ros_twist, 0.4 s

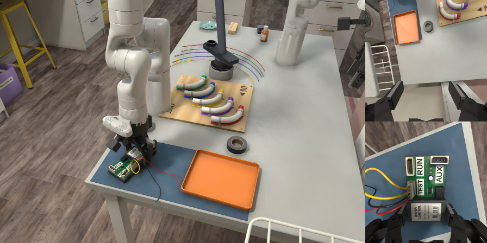R 252 -503 21, 2 -4 -100, -92 -38 0, 64. L 542 -54 299, -6 -25 -97, -53 83 -18, 85. Camera 836 -709 670, -64 40 -65, 53 85 0

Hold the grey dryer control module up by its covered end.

right_twist: {linear: {x: 0.006, y: 0.001, z: 0.040}, angular: {x: 0.00, y: -0.01, z: 0.14}}
right_gripper: {position: 0.055}
left_twist: {linear: {x: 0.000, y: 0.000, z: 0.000}, angular: {x: 0.00, y: 0.00, z: 0.00}}
left_gripper: {position: 0.085}
